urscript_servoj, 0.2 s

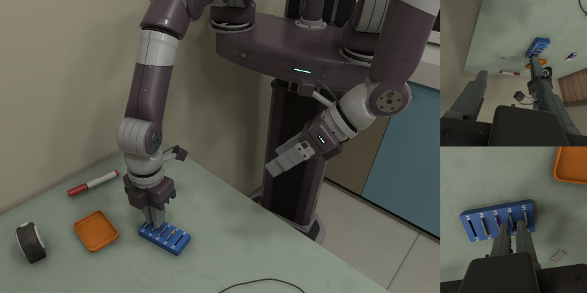R joints -14 77 -2 68 0 37 11, 559 -64 49, 1 0 -100, 6 -100 0, 12. L joints 18 21 37 116 92 43 -13, 390 136 194, 30 -62 -72, 95 18 25, 72. Torso joints 818. Camera 863 316 614, -65 -44 -62, -56 83 0
servoj([-0.2443, 1.3439, -0.0428, 1.1807, -0.0019, 0.6513, 0.1836]) # right
rq_move(223) # right
servoj([0.3163, 0.3701, 0.6526, 2.0181, 1.6064, 0.7545, -0.2220]) # left
rq_move(60) # left
set_torso([0.818])

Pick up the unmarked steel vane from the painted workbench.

servoj([-0.2266, 1.2315, -0.0006, 1.3238, -0.0024, 0.5798, 0.1227]) # right
rq_move(215) # right
servoj([0.1711, 0.3876, 0.6381, 1.9317, 1.5789, 0.6531, -0.3020]) # left
rq_move(82) # left
